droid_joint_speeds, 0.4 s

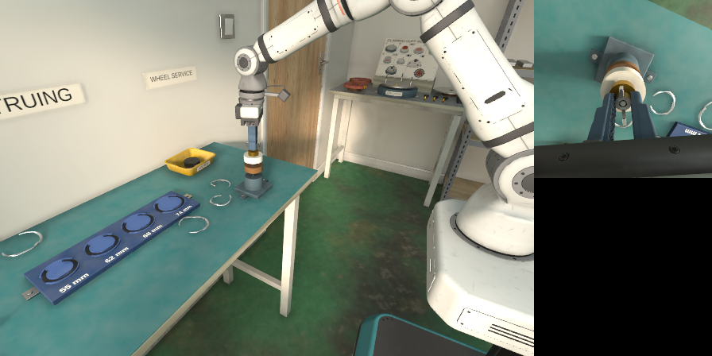R joints 0 36 83 0 61 -21, 665 0 152, 0 0 -100, -36 93 0, 16. Torso joints 449. Base. Camera 295 647 460, 39 -78 -49, -89 -45 1

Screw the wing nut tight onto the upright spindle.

[0.00, 0.00, 0.00, 0.00, 0.00, 0.02, 0.60, 0.000, 0.000, 0.000, 0.000]
